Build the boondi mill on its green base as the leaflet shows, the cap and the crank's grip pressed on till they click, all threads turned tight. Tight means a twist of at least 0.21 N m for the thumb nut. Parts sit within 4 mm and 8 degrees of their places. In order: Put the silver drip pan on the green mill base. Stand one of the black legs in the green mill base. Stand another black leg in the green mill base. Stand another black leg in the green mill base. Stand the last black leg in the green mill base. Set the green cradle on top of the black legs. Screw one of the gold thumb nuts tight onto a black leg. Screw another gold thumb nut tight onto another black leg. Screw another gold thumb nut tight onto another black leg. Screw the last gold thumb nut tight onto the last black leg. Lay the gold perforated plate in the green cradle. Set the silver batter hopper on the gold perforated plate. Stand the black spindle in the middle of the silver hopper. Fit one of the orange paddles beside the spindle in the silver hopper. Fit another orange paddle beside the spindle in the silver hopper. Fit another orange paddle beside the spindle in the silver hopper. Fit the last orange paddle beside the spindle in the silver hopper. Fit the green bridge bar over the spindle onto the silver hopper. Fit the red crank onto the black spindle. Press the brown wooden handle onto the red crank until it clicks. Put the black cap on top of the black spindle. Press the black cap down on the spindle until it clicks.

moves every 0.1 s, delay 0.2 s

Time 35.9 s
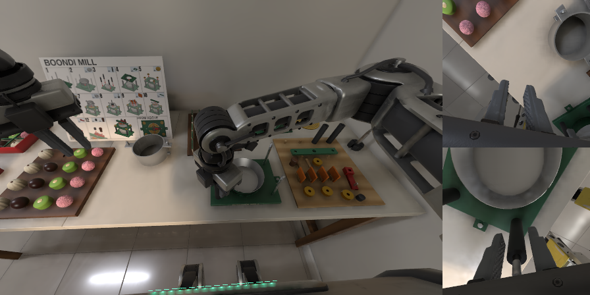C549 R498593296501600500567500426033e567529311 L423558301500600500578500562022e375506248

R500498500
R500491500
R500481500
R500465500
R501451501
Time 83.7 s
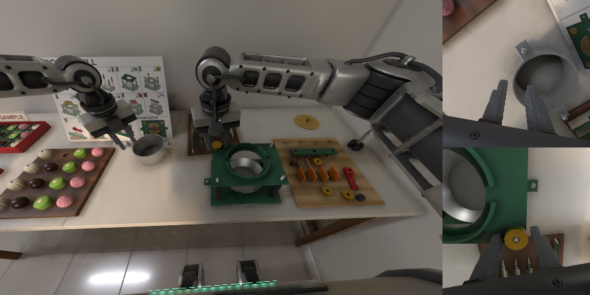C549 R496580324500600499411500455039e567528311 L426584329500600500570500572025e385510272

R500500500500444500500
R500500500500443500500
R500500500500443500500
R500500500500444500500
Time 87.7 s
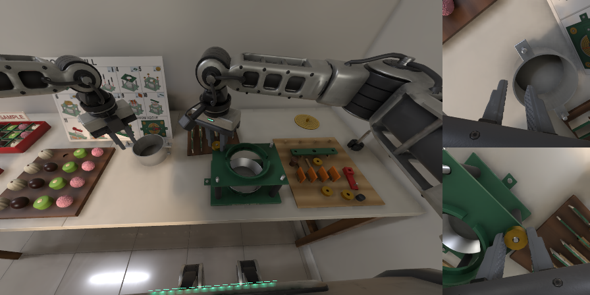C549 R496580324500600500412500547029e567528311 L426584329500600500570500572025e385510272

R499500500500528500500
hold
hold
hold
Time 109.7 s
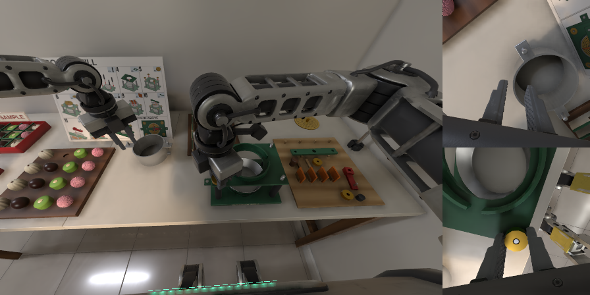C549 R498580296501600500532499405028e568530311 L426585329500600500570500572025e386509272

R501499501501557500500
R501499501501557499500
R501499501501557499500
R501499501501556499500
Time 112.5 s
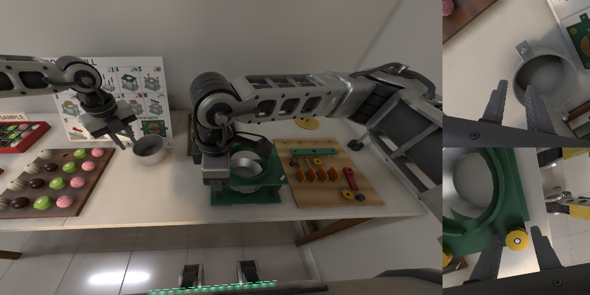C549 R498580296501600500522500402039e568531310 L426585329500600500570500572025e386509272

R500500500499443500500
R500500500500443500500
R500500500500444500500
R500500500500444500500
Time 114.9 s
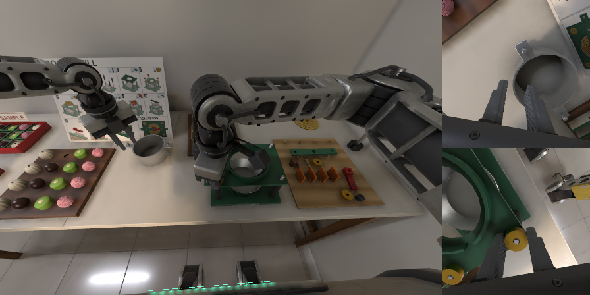C549 R498580296500600499452499412029e568532310 L426585329500600500570500572025e386510273

R500499501502556499500
R500499501501555499500e500496501
R501500501501542500500
R501500500500526500500
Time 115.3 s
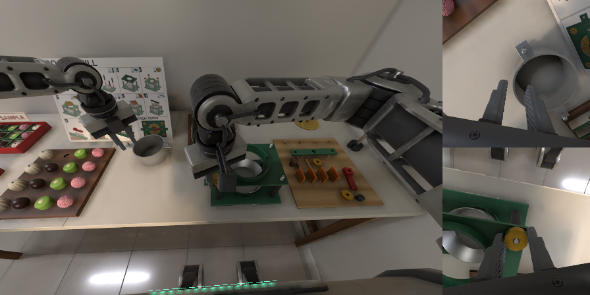C549 R497580296501600500403501476029e568532310 L426585329500600500570500572025e386510273

R501500500500513500500
hold
hold
R501500500500501499512
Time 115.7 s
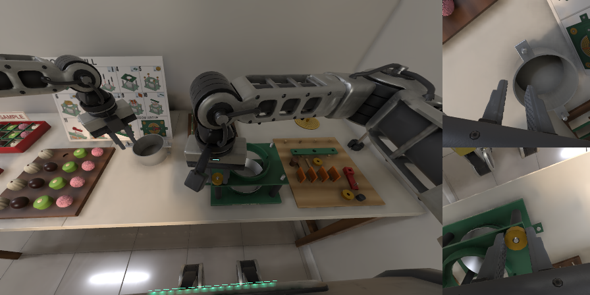C549 R498579296500600500400500508027e568531310 L426584329500600500570500572025e386509272

hold
R500500500500501500500
hold
R500498500
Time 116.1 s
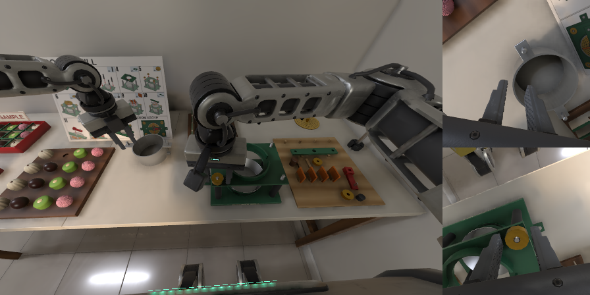C549 R498579296501600500400501509039e568531310 L426584329500600500570500572025e386509272

R500491500
R502482501500498500500
R511473504500493500500
R522470507500486500497e523474495 Le500499500
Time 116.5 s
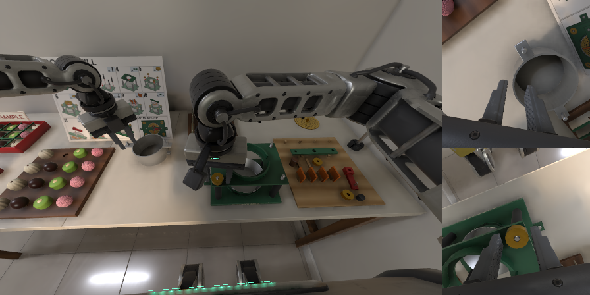C549 R498577296501600500400501509039e568529310 L426584329500600500570500572025e386509272

R537481513500477500500e540480489
R550497518500469500500
R558507520499464500500
R560511520500462500500
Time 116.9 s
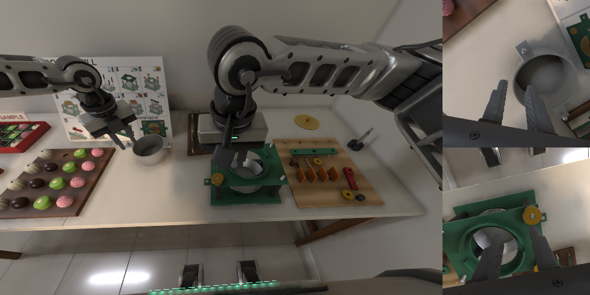C549 R510567301500600500401501483036e584523306 L426585329500600500570500572025e386509273

R560512520500462500500
R560512521500462499500
R560511522500462499500
R560511521500461500500
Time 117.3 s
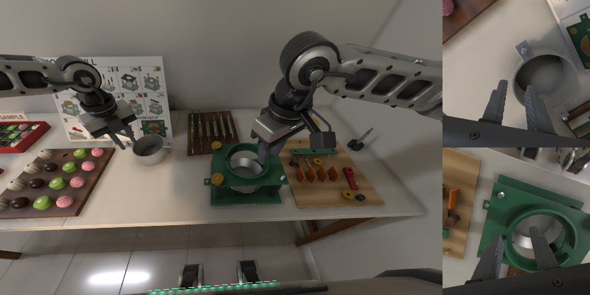C549 R536572309500600500425500434036e607528291 L426584329500600500570500572025e386509272

R560512521500461500500
R560512521500462499500
R559515521500462499500
R555519519501464500500
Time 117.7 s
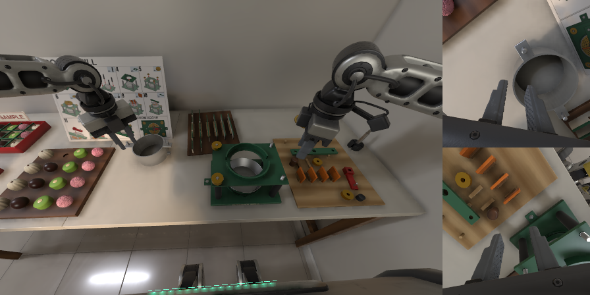C549 R562577319500600500472500404036e620529274 L426584329500600500570500572025e386509272

R541528514501473500500
R526535509500483500500e503502493
R512530505500491500500
R504519503
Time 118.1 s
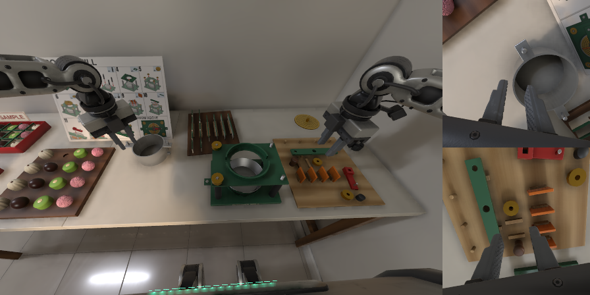C549 R582587326500600500516500401036e624531267 L426584329500600500570500572025e385509272

R500510500
hold
hold
hold
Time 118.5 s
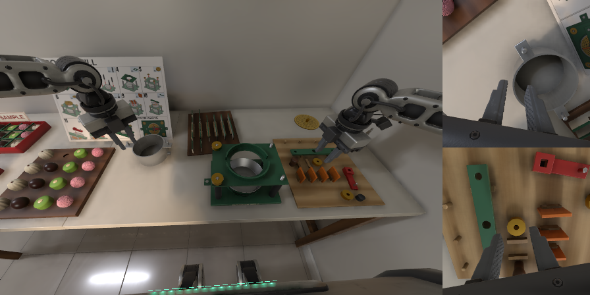C549 R584595327500600500521500402036e624531267 L426585329500600500570500572025e386509272

R500504500500501500500
R500510500500502500500
R500516501500502500500
R500520501500502500500
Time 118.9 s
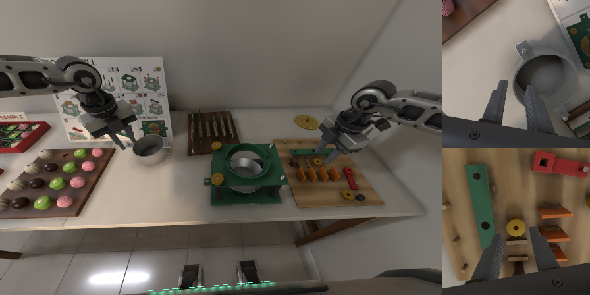C549 R584597327500600500520500402036e624532267 L426585329500600500570500572025e386509273

R500517500
R500511500
R500506500
R500504500500500500464
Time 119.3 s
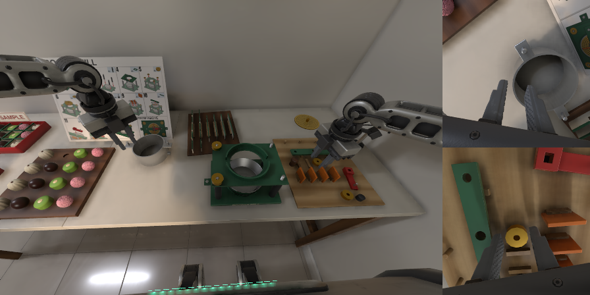C549 R584604327500600500518500402036e623534268 L426585329500600500570500572025e386509272

hold
hold
hold
R499499500
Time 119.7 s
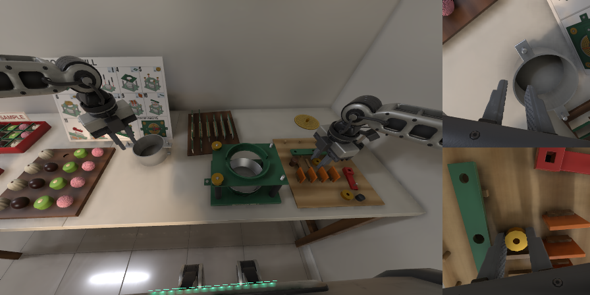C549 R585605327500600500518500402027e623534268 L426585329500600500570500572025e386509273

R499492500
R500480500
R499462500500498500500
R495449500500493499500
R485449499500480499500
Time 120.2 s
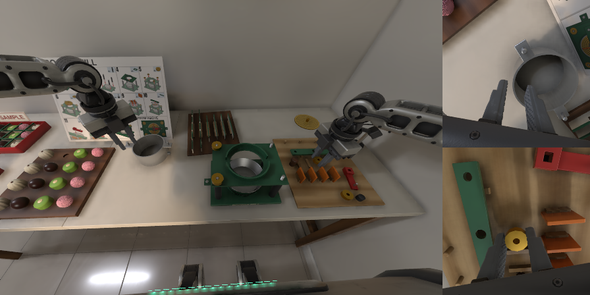C549 R584599327500600500518500402027e624532267 L426585329500600500570500572025e386509272

R475458499500466500500
R468473499499456500500
R464486499499450500500e489496522
R462492499500447500500
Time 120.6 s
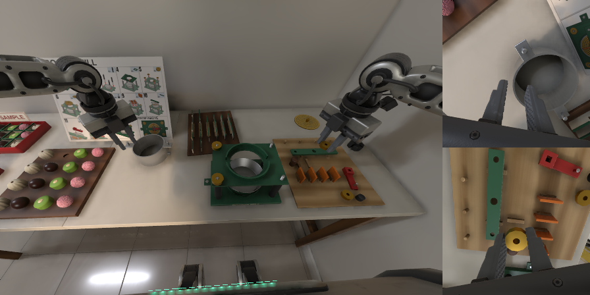C549 R577579327500600501552501415027e621529272 L426585329500600500570500572025e386509273

R462492499500447500500
R462492499500447500500
R462492499500448500500
R462492499500448500500
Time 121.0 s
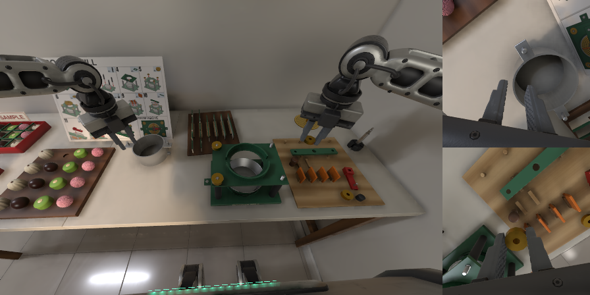C549 R560575326500600500597500477027e615528282 L426585329500600500570500572025e386509273

R463493499500449500500e478496524
R467494499500454500500
R473496499500463500500
R483501499500475501500
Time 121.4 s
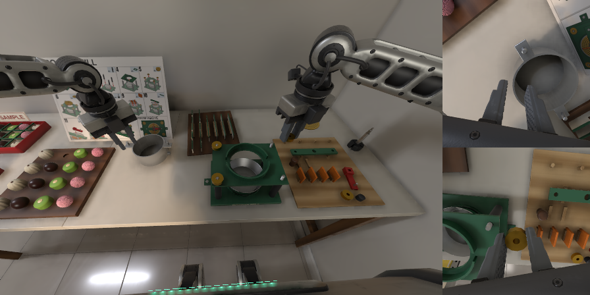C549 R544571325500600500586500551027e606527292 L426584329500600500570500572025e386509272

R491505500500486501500
R496505500
R499502500500499500500
hold
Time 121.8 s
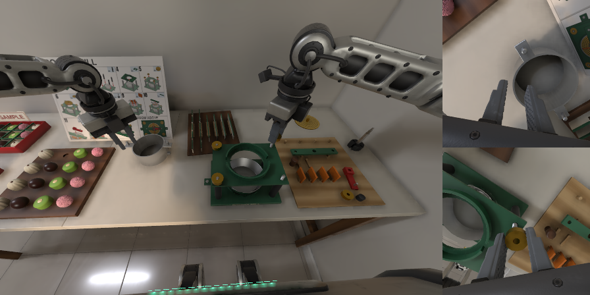C549 R537572325500600500565500576027e602528295 L426584329500600500570500572025e386509272

hold
R500503500500500499500
R500506500
R500508500
R500508500
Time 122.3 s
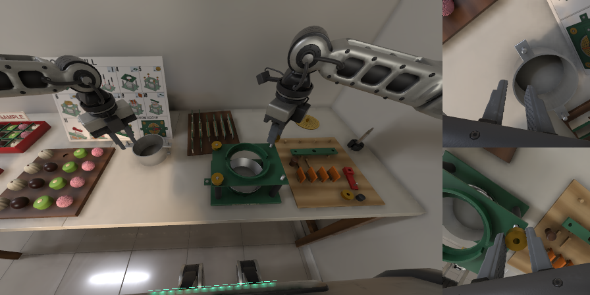C549 R537573325500600500565500576027e602528295 L426584329500600500570500572025e386509272

R500508500
R500508500
R500509500
R500508500500504500500
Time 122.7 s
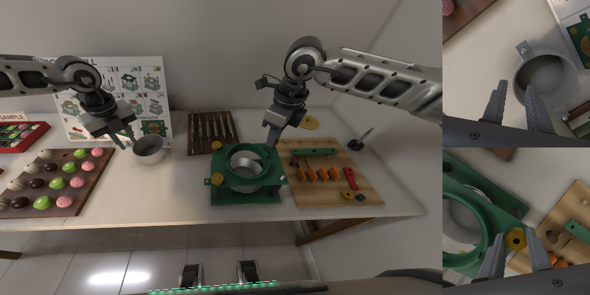C549 R537577325500600500565500576027e602530295 L426584329500600500570500572025e386509272

R500505501500522500500
R501504501500541500500
R501504500500550500500
R500504500500553500500
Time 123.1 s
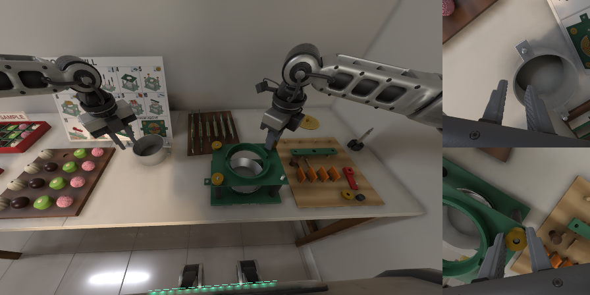C549 R537579325500600500580500560027e602531295 L426584329500600500570500572025e386509273

R500504500500553500500e500499500
R500504500500553500500
R500504500500553500500
R500504500500553500500
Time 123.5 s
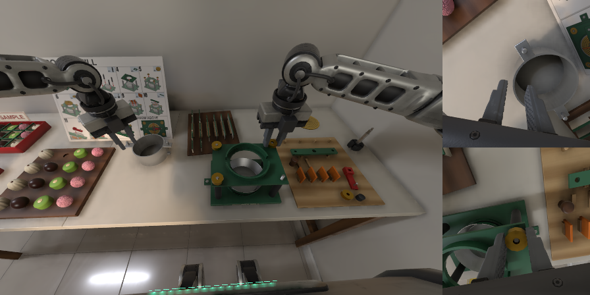C549 R537579325500600500599500488027e602531295 L426584329500600500570500572025e386509273

R500504500501553500500
R500504500501553500500
R499504500500553500500
R499504501500553500500
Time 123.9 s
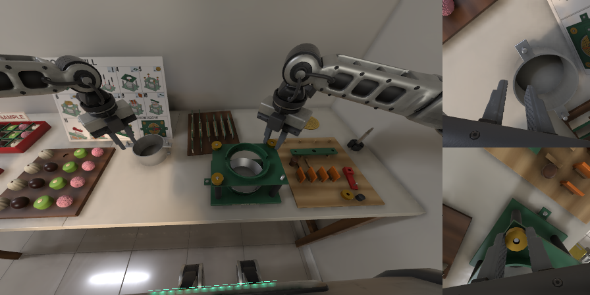C549 R537579325500600500563500422027e602532295 L426584329500600500570500572025e386509273

R499504501500553500500
R499504501500554500500
R499504501500554500500e500500500
R499503501501553500500
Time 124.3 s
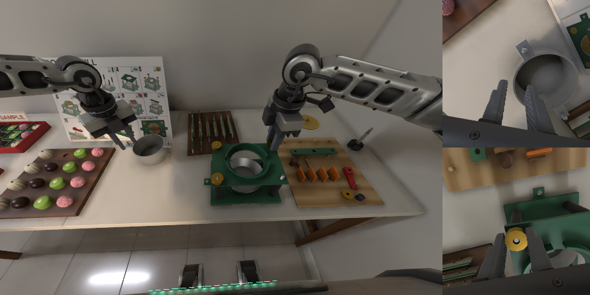C549 R538579325500600500490500401027e602533295 L426584329500600500570500572025e386509273

R499503501501553500500
R499503502500553500500
R499503502500553500500
R499503502501553500500
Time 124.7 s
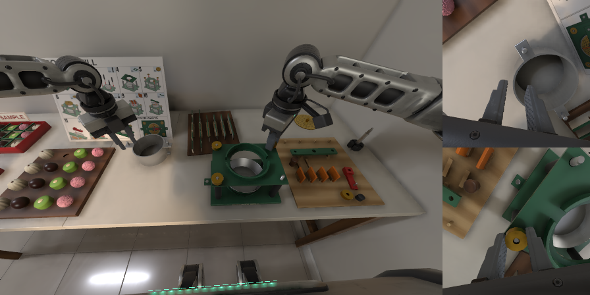C549 R537579325500600500423500437027e602533295 L426585329500600500570500572025e386509273

R500503502501553500500
R500503502501553500500
R500503502501554500500e500500500
R500503502501554500500
